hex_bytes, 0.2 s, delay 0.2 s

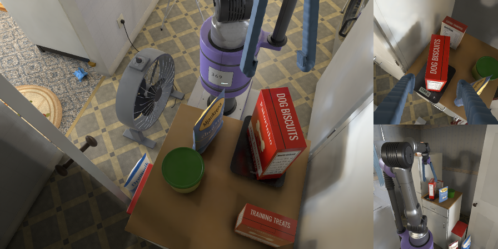R 198 515 439, 3 91 -41, -100 -1 -9, 112. Camera 1331, -4 88 47, 100 5 0

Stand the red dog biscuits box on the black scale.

done
